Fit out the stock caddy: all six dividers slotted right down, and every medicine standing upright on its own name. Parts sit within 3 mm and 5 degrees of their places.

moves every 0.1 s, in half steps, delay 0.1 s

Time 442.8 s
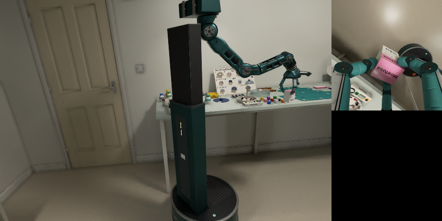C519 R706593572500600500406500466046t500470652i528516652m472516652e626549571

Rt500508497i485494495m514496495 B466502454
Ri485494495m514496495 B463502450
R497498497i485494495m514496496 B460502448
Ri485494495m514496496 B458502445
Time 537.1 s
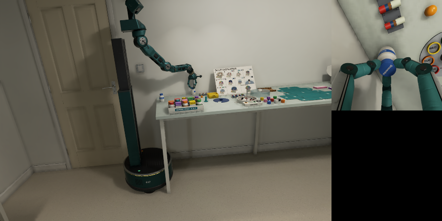C519 R565615779500600500425500433028t500479652i521512652m482511652e495549735

R466442444500492500500
R454454425500490500500
R448468417500488500500
R446482411500486503500
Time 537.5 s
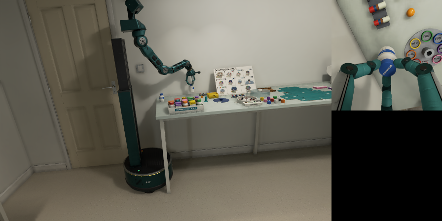C519 R559603768501600500429501429028t500479652i521512652m482510652e487557728

R446490411500486503500
R446496411499486501500
R446496411499486501500
R444496409499486501500
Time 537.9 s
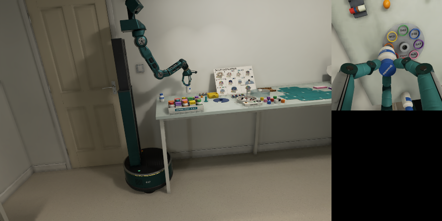C519 R547600749501600500437501423028t500479652i521512652m482510652e476565717

R444496409499486501500
R446496411500488503500
R446496411500488503500
R447496410499486501500
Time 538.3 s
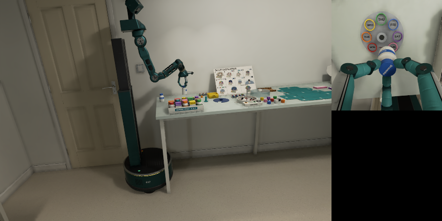C519 R536599730500600500445500417028t500479652i521512652m482510652e466569709

R448496414500486500500
R457498428500490500500
R467498445499492501500
R482498470
